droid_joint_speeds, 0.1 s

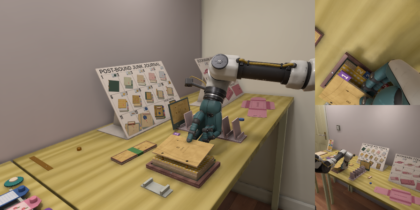R joints 23 9 74 39 -85 107, 543 -178 841, 33 88 -34, -8 -33 -94, 0, tips 15 41 123, 23 53 125, 6 53 125, -10 43 56, -22 42 51. Torso joints 425. Base. Camera 437 377 1092, 33 -91 -25, -94 -32 -5

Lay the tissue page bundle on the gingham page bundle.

[0.01, -0.01, -0.11, 0.00, 0.08, -0.06, 1.00, 0.000, 0.000, 0.000, 0.000, 0.000, 0.000, 0.000, 0.000, 0.000, 0.000, 0.000, 0.000, 0.000, 0.000, 0.000, 0.000, 0.000, 0.000, 0.00]
